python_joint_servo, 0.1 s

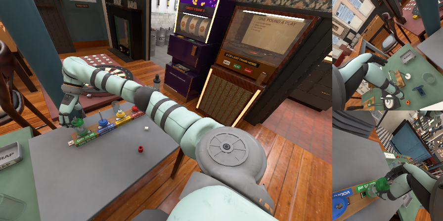R joints 78 35 -42 51 142 -120 -42, 581 -139 109, 0 0 -100, -39 92 0, 33, tips 13 15 104, 18 61 105, 3 60 105. L joints 97 75 -61 113 109 -101 93, 516 206 284, 0 0 -100, -100 0 0, 81, tips 13 10 103, 18 -89 104, 3 -90 105. Torso joints 233. Base. Head -52 37. Camera 120 -68 514, 40 -63 -67, -78 -61 11
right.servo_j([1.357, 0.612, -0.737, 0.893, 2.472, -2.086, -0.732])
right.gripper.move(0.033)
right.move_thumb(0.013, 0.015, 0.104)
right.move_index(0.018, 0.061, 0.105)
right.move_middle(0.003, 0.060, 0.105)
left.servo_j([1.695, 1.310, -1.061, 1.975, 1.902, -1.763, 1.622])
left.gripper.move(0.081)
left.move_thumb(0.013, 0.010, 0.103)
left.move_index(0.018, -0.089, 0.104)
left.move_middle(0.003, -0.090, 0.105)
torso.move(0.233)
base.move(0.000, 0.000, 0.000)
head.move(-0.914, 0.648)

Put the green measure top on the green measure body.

right.servo_j([1.353, 0.617, -0.736, 0.900, 2.472, -2.085, -0.731])
right.gripper.move(0.018)
right.move_thumb(0.014, 0.033, 0.101)
right.move_index(0.018, 0.050, 0.103)
right.move_middle(0.004, 0.055, 0.103)
